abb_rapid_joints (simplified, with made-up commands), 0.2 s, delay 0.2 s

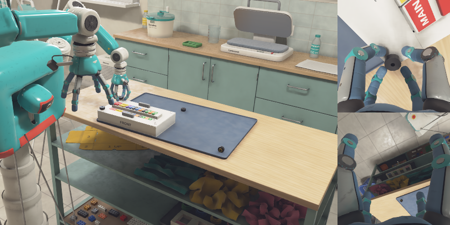R joints 129 58 -95 102 -51 87 155, 391 -150 367, 0 0 -100, 0 100 0, 126, tips 0 -73 123, 72 0 123, 0 72 123, -72 0 123. L joints 66 126 -105 123 -84 50 -90, 198 568 75, 0 -1 -100, -9 -100 1, 38, tips 0 25 123, 25 0 123, 0 -26 123, -26 0 123. Torso joints 451. Base. Camera 848 -1023 756, -22 89 -40, 97 26 4
T_ROB_R: MoveAbsJ [128.6,58.1,-95.5,102.3,-50.6,86.9,154.5], v10, fine, tool0;
T_ROB_R: g_MoveTo 126.1;
T_ROB_R: Set_thumb [0.0,-72.6,123.2];
T_ROB_R: Set_index [72.4,0.0,123.3];
T_ROB_R: Set_middle [0.0,72.4,123.3];
T_ROB_R: Set_ring [-72.4,0.0,123.3];
T_ROB_L: MoveAbsJ [66.4,126.2,-105.2,123.2,-83.8,49.8,-90.3], v10, fine, tool0;
T_ROB_L: g_MoveTo 37.8;
T_ROB_L: Set_thumb [0.0,25.5,123.4];
T_ROB_L: Set_index [25.0,0.0,122.8];
T_ROB_L: Set_middle [0.0,-25.7,123.3];
T_ROB_L: Set_ring [-25.7,0.0,123.3];
Set_torso [450.5];
Set_base [0.0,0.0,0.0];

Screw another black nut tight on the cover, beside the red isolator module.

T_ROB_R: MoveAbsJ [128.5,58.0,-95.5,102.3,-50.6,86.8,154.6], v10, fine, tool0;
T_ROB_L: MoveAbsJ [66.0,126.6,-105.1,123.6,-84.3,49.0,-34.7], v10, fine, tool0;
T_ROB_L: Set_thumb [0.0,25.5,123.6];
T_ROB_L: Set_index [25.4,0.0,122.4];
T_ROB_L: Set_middle [0.0,-25.8,123.5];
T_ROB_L: Set_ring [-25.5,0.0,123.5];
Set_base [0.2,0.0,0.0];
